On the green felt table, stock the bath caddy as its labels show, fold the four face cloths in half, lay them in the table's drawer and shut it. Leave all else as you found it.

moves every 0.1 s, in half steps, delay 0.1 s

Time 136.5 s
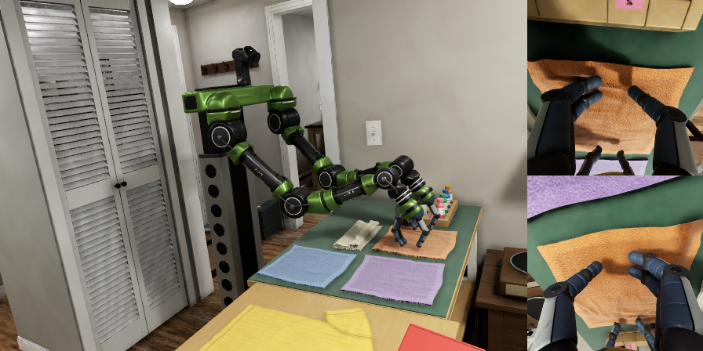C512 R612642579500600500422500562036t500473645i512526646m488526646e519609620 L636642614500600500583500444036t500527646i512474647m488474647e564604686

R488510505 L488510505
hold
hold
hold
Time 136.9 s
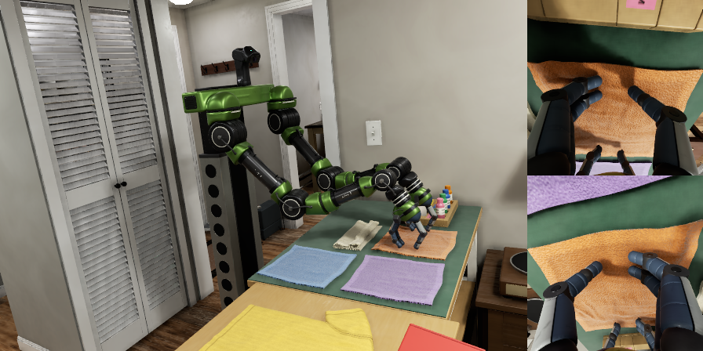C512 R611643579500600500422500562036t500473645i512526646m488526646e518610621 L634643615500600500583500444036t500527646i512474647m488474647e563605687

L498502499
R496502500 L498504499
R496504500
L498506499
R498504499
R498504499 L496508500
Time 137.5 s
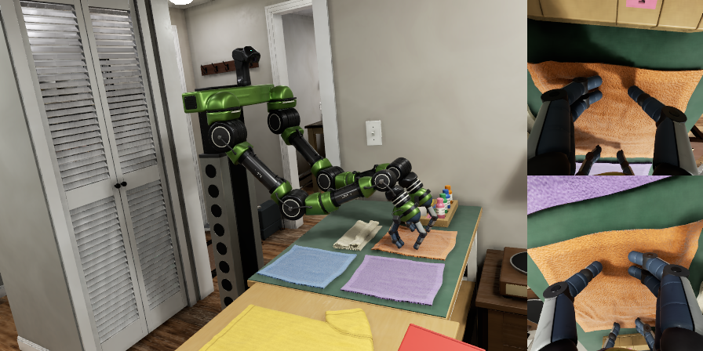C512 R610644579500600500422500562036t500473645i512526646m488526646e518610621 L635644615500600500583500444036t500527646i512474647m488474647e563605687

R498504499
L496506498
R496504500 L498506499
R496506500 L498506499
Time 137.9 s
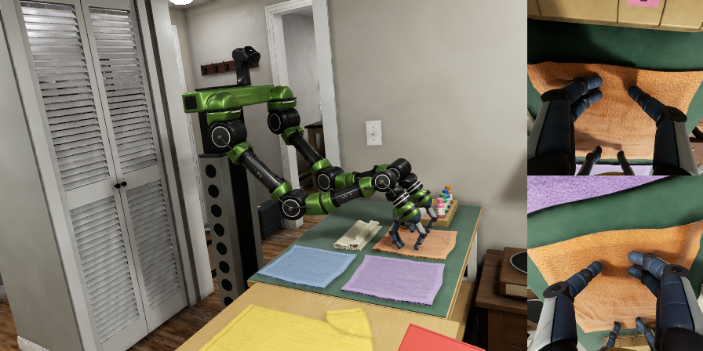C512 R611644579500600500422500562036t500473645i512526646m488526646e518610621 L634645615500600500583500444036t500527646i512474646m488474647e563606687

Rt500505500i500496500m500496500 Lt500495500i500505500m500505500
R498504499
Rt500505500i500496500m500496500 Lt500495500m500505500
Rt500505500i500496500m500496500 Lt500494500i500505500m500506500
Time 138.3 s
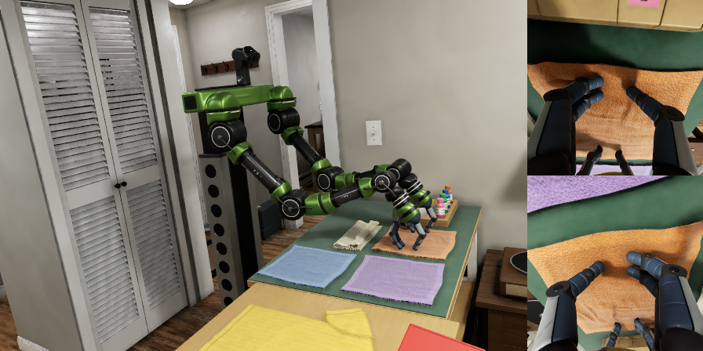C512 R610645579500600500422500562028t500478645i512523646m488522646e518610621 L634645615500600500583500444029t500523646i512477647m488477647e563605687

Rt500505500i500496500m500496500 Lt500494500i500505500
Rt500505500i500496500m500496500 Lt500494500i500505500m500506500
Rt500505500i500496500m500496500 Lt500494500i500505500m500506500
Rt500505500i500496500m500496500 Lt500494500i500505500m500506500
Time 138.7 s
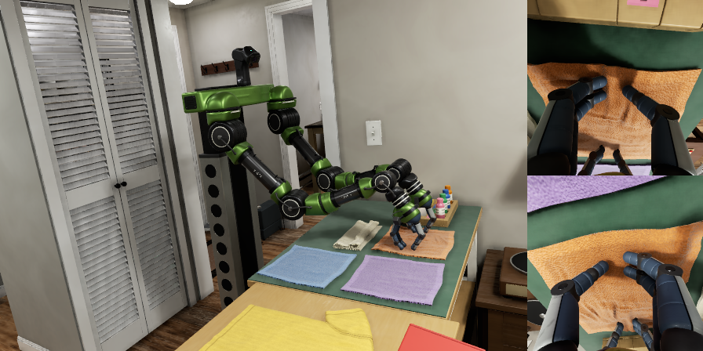C512 R610645579500600500422500562016t500484645i512518646m488517646e518610621 L634645615500600500583500444018t500517646i512482647m488483647e563605687

Rt500505500i500496500m500496500 Lt500493500i500505500m500507500
Rt500505500i500496500m500496500 Lt500493499i500506500m500507499
Rt500505500i500496500m500496500 Lt500493499i500506500m500507499
R496504498t500505500i500496500m500496500 L497504501t500493499i500506499m500507499
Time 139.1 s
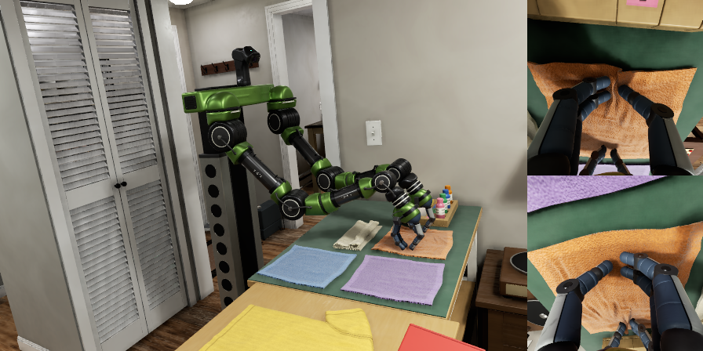C512 R610645579500600500422500562007t500490645i512514646m488513646e518610621 L634645615500600500583500444006t500511646i512487647m488489647e563605687

R496506498t500505500i500496500m500496500 Lt500494500i500506500m500506500
Rt500505500i500496500m500495500 Lt500494500i500506500m500506500
R498506499t500505500i500496500m500495500 Lt500500499m500507499
R498506499t500505500i500495500m500495500 Li500508499m500508499
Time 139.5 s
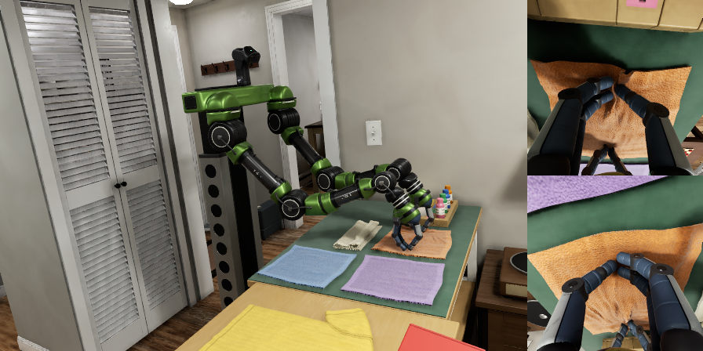C512 R610645579500600500422500562000t500496646i512509647m488508647e518611621 L634644615500600500583500444002t500510647i512490648m488492648e563605687

Ri500495500m500495500 Li500508499m500509499
Ri500495500m500495500 Li500507499m500503498
Ri500494499m500494499 Lt500496499i500503499m500505498
R498508499i500493499m500494499 L499506497t500488495i500509496m500511495
Ri500497499m500497499 Lt500480490i500515492m500517492
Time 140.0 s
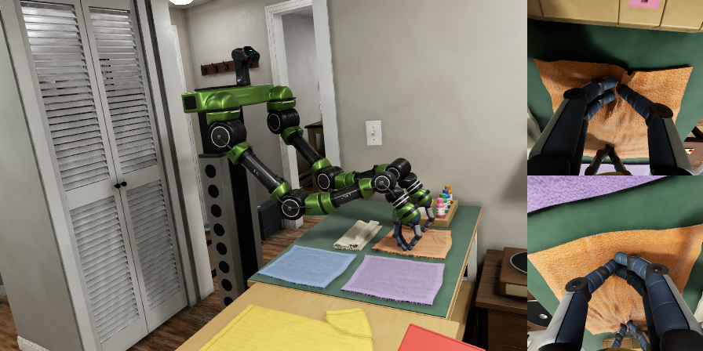C512 R610645579500600500422500562000t500496647i512507648m488506648e518610621 L634644615500600500583500444001t500512646i512493648m488494648e563605687

R498506499t500511495i500491496m500491496 Lt500476487i500519490m500521489
Rt500519489i500486492m500485492
Rt500523486i500482491m500481490 Li500518491m500520490
hold
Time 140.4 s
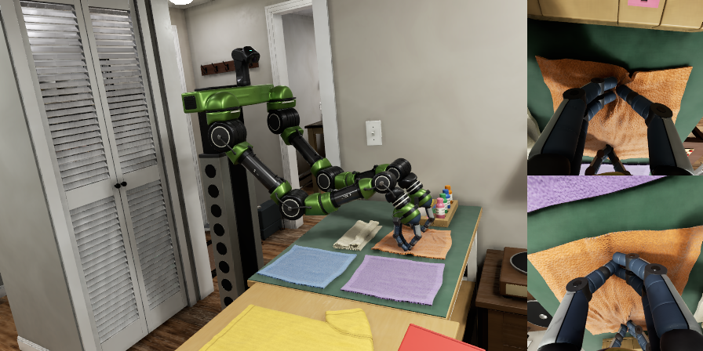C512 R610645579500600500422500562000t500499645i512504646m488504647e518610621 L634644615500600500583500444000t500511646i512494647m488495648e563605687

Rt500519488 L498504499
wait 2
R498498499
R500494500497498501500t500518489i500485492m500484491
R502492501t500508494i500493496m500493495
R504492502t500488500i500510500m500510499
